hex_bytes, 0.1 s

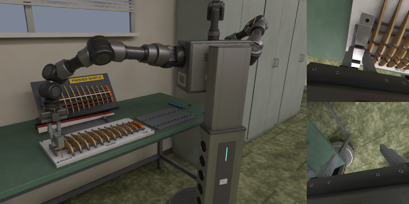R 582 353 1812, 0 100 0, 92 0 39, 110. L -457 457 966, 0 100 -5, 77 3 64, 24. Base. Camera 1383, 0 29 96, 100 0 0

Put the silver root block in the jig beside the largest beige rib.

8008008008008008000007FA802810800800800FFF800800800
